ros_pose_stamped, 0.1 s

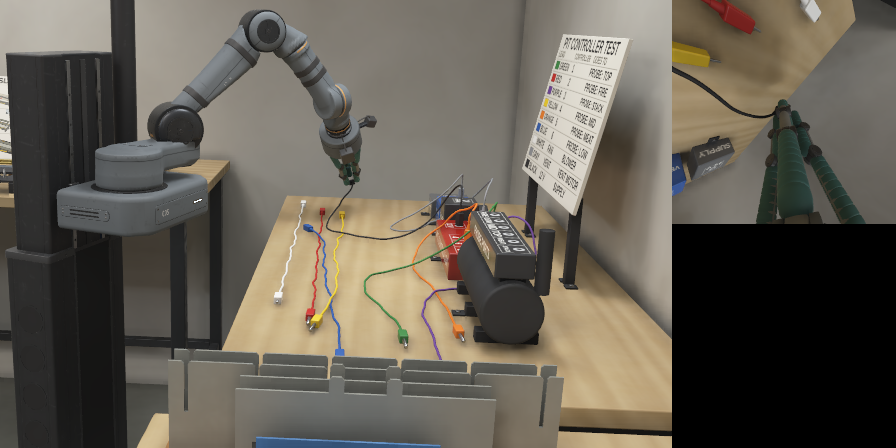R 329 617 947, -6 69 -72, -100 -5 3, 16. Base. Camera 1033 -1457 1347, -33 92 -23, 94 34 3
pose: {position: {x: 0.3285, y: 0.6167, z: 0.9473}, orientation: {x: -0.667, y: 0.645, z: 0.280, w: 0.246}}
gripper: {position: 0.0165}
base: {forward: 0.0000, left: 0.0000, turn_left: 0.000}

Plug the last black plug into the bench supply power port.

pose: {position: {x: 0.3418, y: 0.6177, z: 0.9543}, orientation: {x: -0.722, y: 0.596, z: 0.244, w: 0.253}}
gripper: {position: 0.0000}
